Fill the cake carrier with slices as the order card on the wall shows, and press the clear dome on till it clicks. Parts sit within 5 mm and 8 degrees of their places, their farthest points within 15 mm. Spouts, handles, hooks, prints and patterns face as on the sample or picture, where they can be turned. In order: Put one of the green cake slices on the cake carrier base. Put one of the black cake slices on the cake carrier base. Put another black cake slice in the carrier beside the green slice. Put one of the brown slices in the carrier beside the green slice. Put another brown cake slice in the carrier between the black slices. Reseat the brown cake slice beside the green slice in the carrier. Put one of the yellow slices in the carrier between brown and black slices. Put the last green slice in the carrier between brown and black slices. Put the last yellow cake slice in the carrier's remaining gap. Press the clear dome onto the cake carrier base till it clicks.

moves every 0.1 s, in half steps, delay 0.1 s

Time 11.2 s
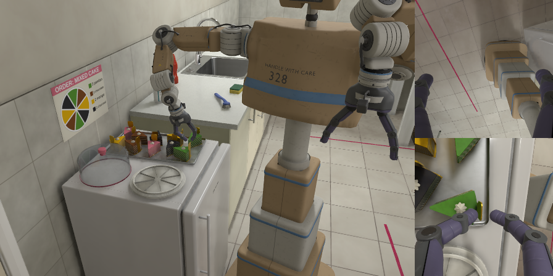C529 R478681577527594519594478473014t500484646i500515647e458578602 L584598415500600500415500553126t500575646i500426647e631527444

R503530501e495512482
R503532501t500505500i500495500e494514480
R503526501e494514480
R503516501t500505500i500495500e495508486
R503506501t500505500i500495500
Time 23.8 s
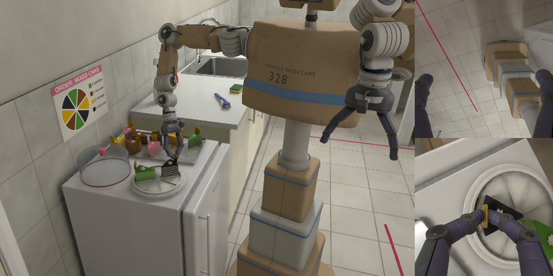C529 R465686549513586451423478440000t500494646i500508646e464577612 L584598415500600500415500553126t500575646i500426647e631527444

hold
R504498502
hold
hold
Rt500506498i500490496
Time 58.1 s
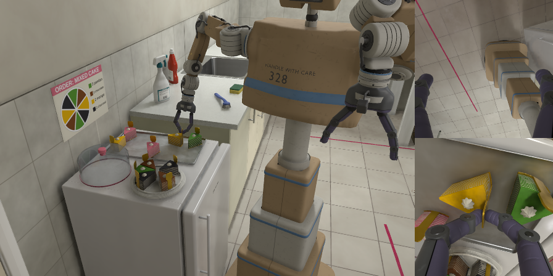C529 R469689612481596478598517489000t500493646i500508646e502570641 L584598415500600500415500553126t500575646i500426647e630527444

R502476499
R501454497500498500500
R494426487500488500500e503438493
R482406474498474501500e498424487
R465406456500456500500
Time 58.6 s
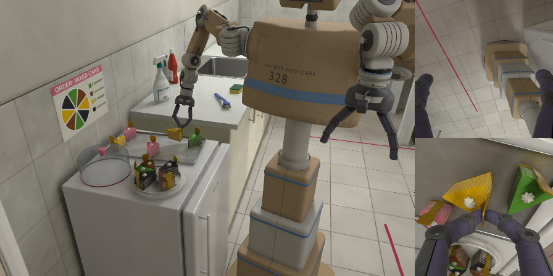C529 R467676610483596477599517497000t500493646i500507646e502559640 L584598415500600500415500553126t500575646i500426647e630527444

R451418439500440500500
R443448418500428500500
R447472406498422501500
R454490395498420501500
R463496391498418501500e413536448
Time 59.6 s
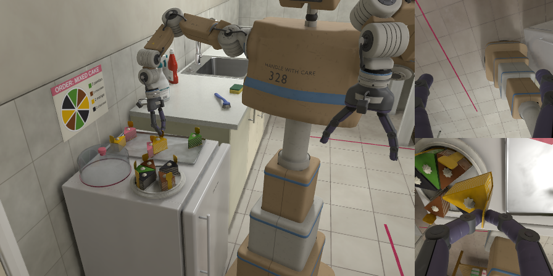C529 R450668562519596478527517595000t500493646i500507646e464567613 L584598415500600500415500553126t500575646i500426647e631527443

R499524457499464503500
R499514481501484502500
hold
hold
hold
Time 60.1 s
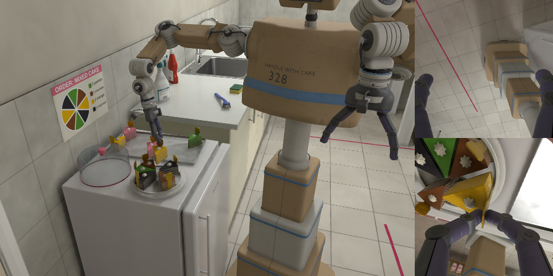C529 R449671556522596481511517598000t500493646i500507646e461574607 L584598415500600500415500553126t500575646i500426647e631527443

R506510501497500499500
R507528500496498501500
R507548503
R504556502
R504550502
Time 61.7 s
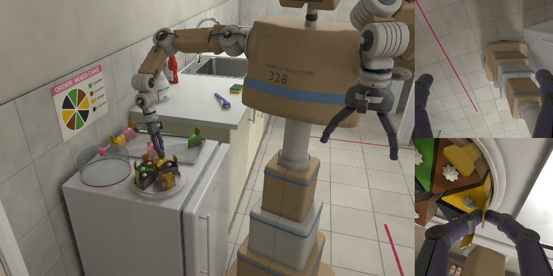C529 R450687556522595480510519598000t500493646i500508646e459581603 L584598415500600500415500553126t500575646i500426647e631527443

Rt500497500i500503500
hold
Ri500502500
R503490501t500495500i500505500
R503480501t500495500
R503466501
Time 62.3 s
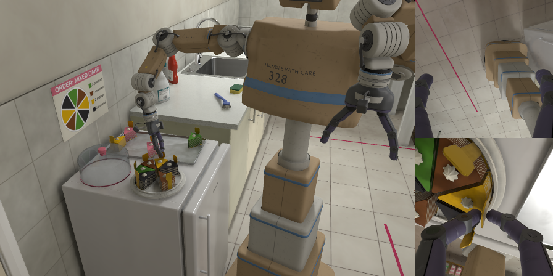C529 R450686556522595480510518598009t500487646i500512646e459580604 L584598415500600500415500553126t500575646i500426647e631527443

R504452502
R506450520495504503500
R511462551486512507500
R520472581481520511500
R527472605480524514500e558416562
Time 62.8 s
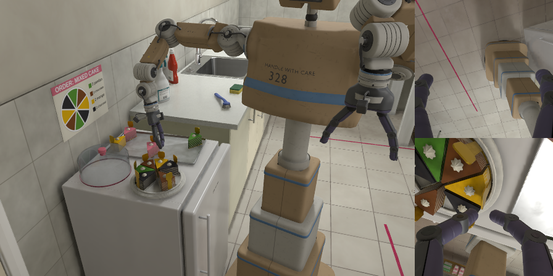C529 R451677560519595475513523597013t500485646i500515646e462571610 L584598415500600500415500553126t500575646i500426647e631527443

R535474617484526511500e560426555
R543480618489524508500e555444544
R552488613496522501500e542462529
R559496610504518492500e531474520
R569500603517518486500
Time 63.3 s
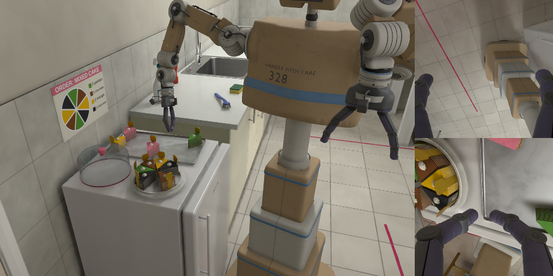C529 R459672588505592462530535589014t500485646i500515646e476554623 L584598415500600500415500553126t500575646i500426647e631527443

R576504596536520485500
R588514580538522495500
R597522566527522515500
R586522550516520523500e532518532
R554518533507512517500e524522527
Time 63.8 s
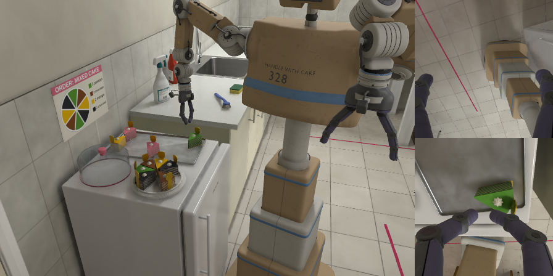C529 R481676612500599484549514586014t500485646i500515646e482551627 L584598415500600500415500553126t500575646i500426647e631527443

R519514521502504510500e482524495
R500512514501500509500e418540445
R511514509499504506500e400572426
R521510505e432562448
R516502501498504501500
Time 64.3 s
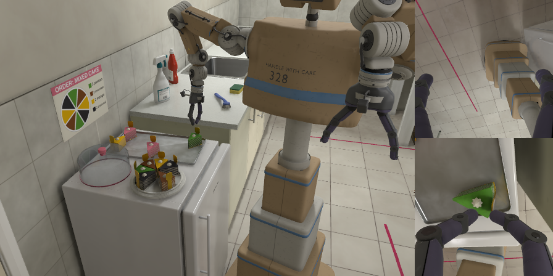C529 R485680617491599486551517584014t500485646i500515646e471559620 L584598415500600500415500553126t500575646i500426647e630527444

hold
hold
hold
hold
R500500500
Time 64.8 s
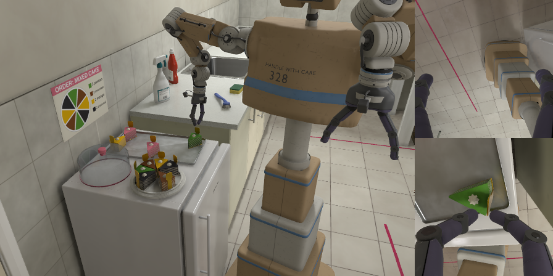C529 R486680617491598485553517583014t500485646i500515646e468563617 L584598415500600500415500553126t500575646i500426647e631527443

hold
hold
hold
R504498499 L504496502
Re496504498 L503488501e497494499
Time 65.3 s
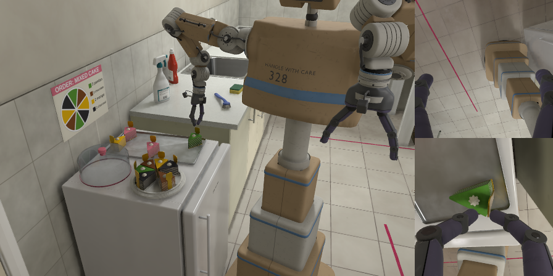C529 R486681617491598485553517583014t500485646i500515646e468564617 L584598415500600500415500553126t500575646i500426647e631527443

R503500501e493506497 L503478501e497486499
Re491508494 L503470501e497476499
Re489510491 L504466502e497468499
Re489510488 L504462502e497462499
Re490510485 L504460502e497462499
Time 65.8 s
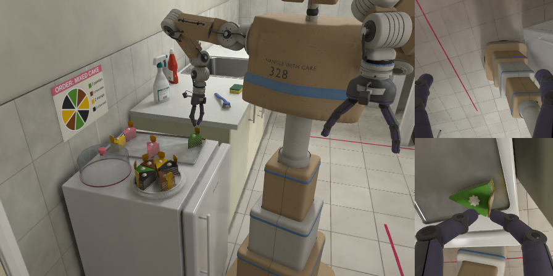C529 R486681617491598485553517583014t500485646i500515646e466566615 L584592415500600500415500553126t500575646i500426647e631520443

R503498501e491510487 L506464501e497466499
R503496501e494506487 L504468499e497470499
Re496504491 L503474501e497474499
R503496501 L504480502e497482499
hold
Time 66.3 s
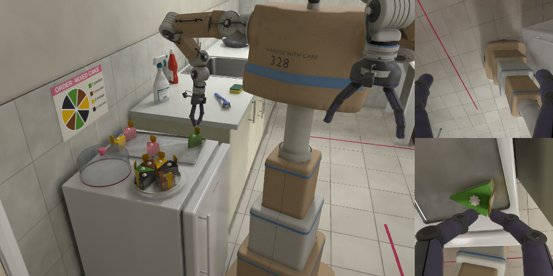C529 R486681616491598485553517583014t500485646i500515646e465568613 L584584415500600500415500553126t500575646i500426647e631512443

hold
hold
R504508502
R507520503
R507528503
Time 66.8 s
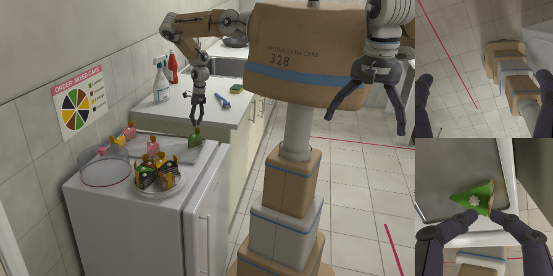C529 R486682617491598485553517583014t500485646i500515646e464570612 L584583415500600500415500553126t500575646i500426647e631512443

R506530501t500505500i500495500
R504524502e507526500
R504516502t500505500i500495500e505512504
R504506502t500505500i500495500
Rt500505500i500495500
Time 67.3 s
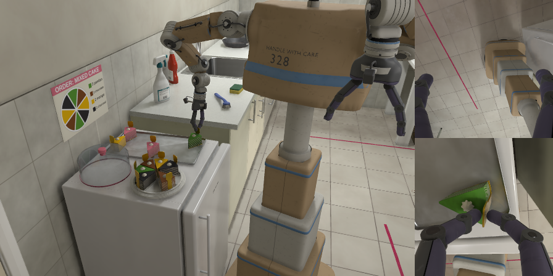C529 R487688617491598485553517583004t500489646i500511647e465576611 L584583415500600500415500553126t500575646i500426647e631512443

Rt500505500i500495500
Rt500502499i500496498 L503498501
Rt500504497i500491495
Rt500508495i500487493
hold
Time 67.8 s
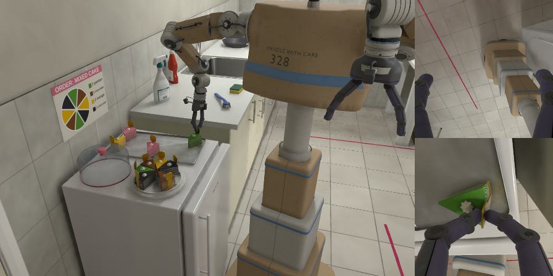C529 R487689617491598485553517583000t500492646i500507646e465576611 L584583415500600500415500553126t500575646i500426647e630512443

hold
R504496502
hold
R506496501
hold
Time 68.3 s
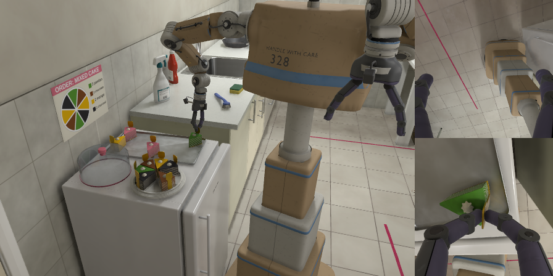C529 R487689617491598485553517583000t500493645i500507646e465576611 L584583415500600500415500553126t500575646i500426647e631512443

hold
hold
R502474499
R498448494500502500500
R485422479498512501500
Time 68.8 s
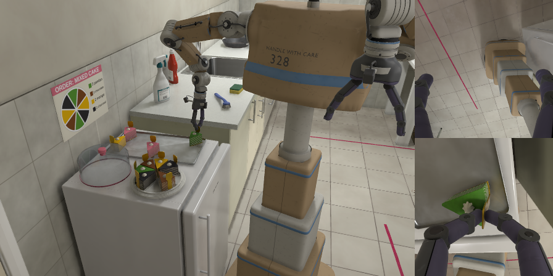C529 R487684617491599486553517583000t500493645i500507646e465571612 L584583415500600500415500553126t500575646i500426647e631512443

R465406461498524501500e503370518 Le497500499
R442408445498532501500e514360512
R428422435499534498500e517370500
R427440419499536498500e518404495
R434452405500536500500e514440493
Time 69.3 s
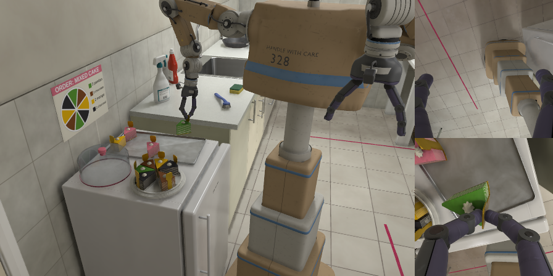C529 R472664602487598488573518566000t500493645i500507646e468540614 L584583415500600500415500553126t500575646i500426647e631512443

R448468390500536500500
R457476379500536500500
R473486377500534500500
R481494372500536500500
R497498370500538500500
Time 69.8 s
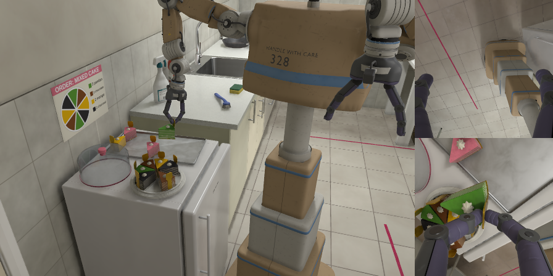C529 R462659571485599493590517540000t500493645i500507646e464546610 L584583415500600500415500553126t500575646i500426647e631512443

R506496379500538500500
R510494403501532502500
R514496432501524502500e483604434
R517498451501520502500e484558431
R518498453501518502500e478524423
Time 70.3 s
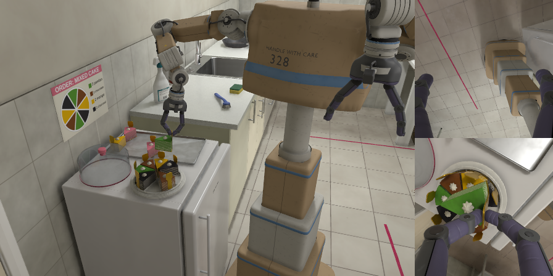C529 R464659548483598496597517516000t500493645i500507646e457573596 L584583415500600500415500553126t500575646i500426647e631512443

R517498451501518502500e477504414
R527514440500528500500e481506392
R537538428500538500500e490522370
R531550439501532502500e498524392
R515550465501518502500e503516437
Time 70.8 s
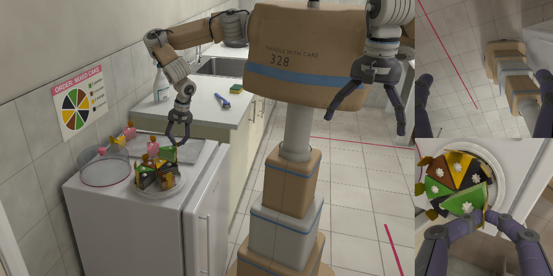C529 R470666533482598501598518492000t500493645i500507646e454577570 L584583415500600500415500553126t500575646i500426647e631512443

R505534489
R503512501
hold
R503496501
hold
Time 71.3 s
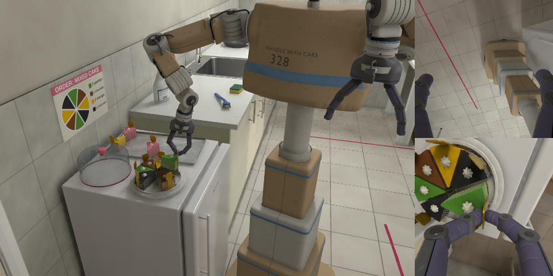C529 R471671532482598502598518489000t500493645i500507646e454579567 L584583415500600500415500553126t500575646i500426647e631512443

hold
R502512499499500496500
R502528499500500490500
R500550500
R501562502499500496500
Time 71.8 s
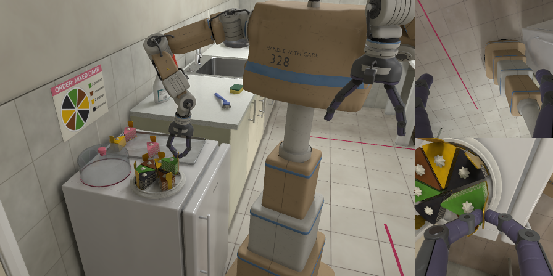C529 R470675531486599502598514489000t500493645i500507646e455580568 L584583415500600500415500553126t500575646i500426647e631512443

R501552502
R503532501
R504514499
R504510502
R503504501
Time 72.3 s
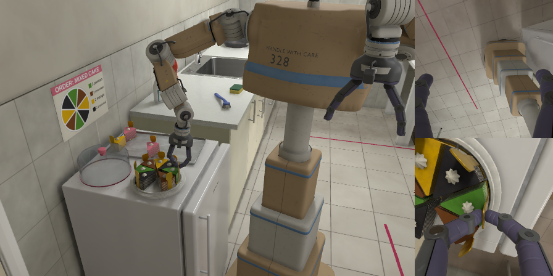C529 R470686531487599502599513489000t500493645i500507646e457585568 L584583415500600500415500553126t500575646i500426647e631512443

R503502501
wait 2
Rt500506498i500492497
Rt500502499i500497499
R501496502t500499500i500501500
Rt500497500i500502500
hold
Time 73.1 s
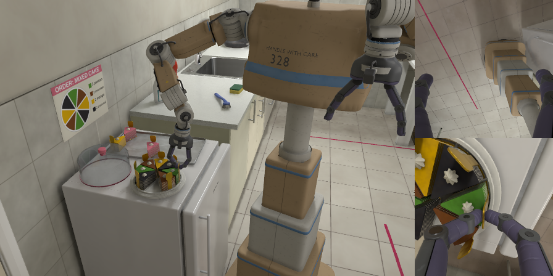C529 R470686531487599502599513489000t500491646i500508646e457586568 L584583415500600500415500553126t500575646i500426647e631512443

hold
R503494501t500496500i500505500
R503486501t500495500i500506500
R503476501
R503460501
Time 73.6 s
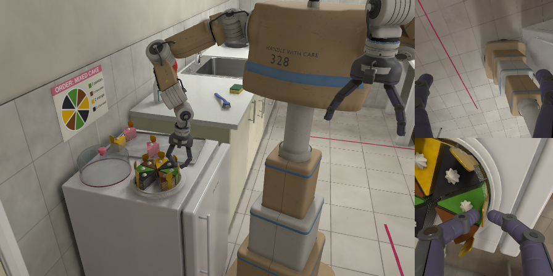C529 R470684531487599502599513489012t500485646i500514646e456585568 L584583415500600500415500553126t500575646i500426647e631512443

R498448504
R475452517504492502500
R448460534508482504500
R426466559511474505500
R416470578515468507500
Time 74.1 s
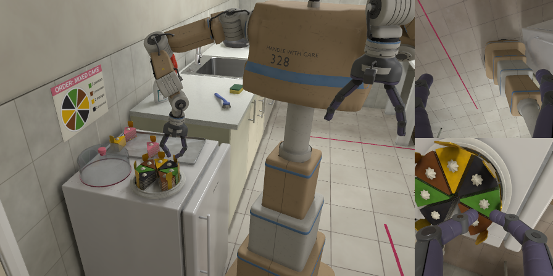C529 R461674537485599505599515501013t500485646i500515646e454577576 L584583415500600500415500553126t500575646i500426647e631512443

R410476584515466507500
R404482586517464507500
R402488583517464507500
R400490584517464507500
R400494584519464506500
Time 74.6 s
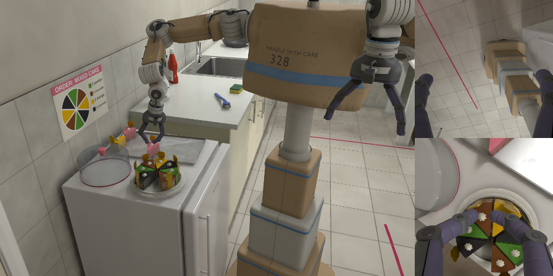C529 R438670557478597512594518530013t500485646i500515646e455570590 L584583415500600500415500553126t500575646i500426647e631512443

R402496583519464506500
R402500583519464506500
R400502584521464505500
R400508584522464504500e496506488
R404512579521464502500
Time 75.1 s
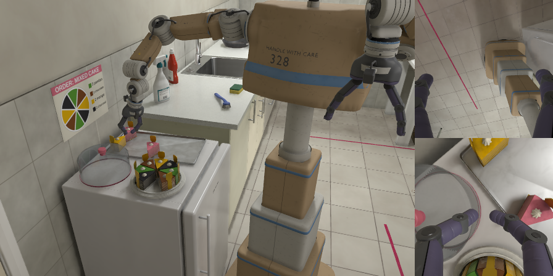C529 R412671578470593520579513559013t500485646i500515646e457568597 L584583415500600500415500553126t500575646i500426647e631512443

R401520579523462501500
R410528574523464501500
R433532554517472503500
R458532534512480504500
R483520514
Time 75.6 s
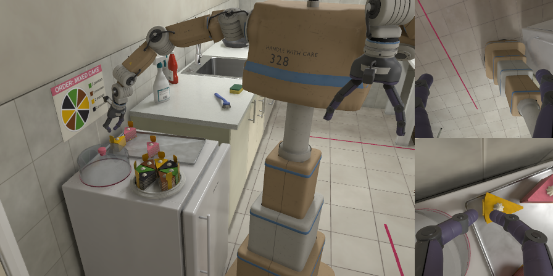C529 R388679597463589527559500581013t500485646i500515646e456579586 L584583415500600500415500553126t500575646i500426647e631512443

hold
hold
hold
hold
hold
R506496498
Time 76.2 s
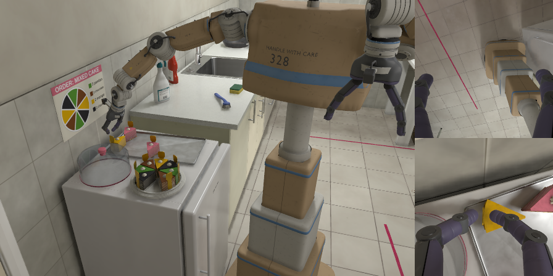C529 R387680597461588527558500582013t500485646i500515646e456581584 L584583415500600500415500553126t500575646i500426647e631512443

hold
hold
hold
R504508499
R504522499
R504530499
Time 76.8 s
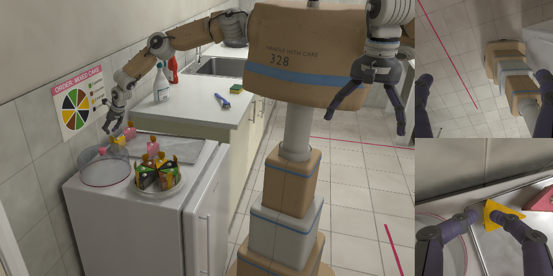C529 R388682597462588527558500582013t500485646i500515646e457583582 L584583415500600500415500553126t500575646i500426647e631512443

R504532499t500504500i500496500
R506526501
R506516501500498500500t500504500i500496500e520546469
R506504501t500504500i500496500e511526480
Rt500504500i500496500e505512489
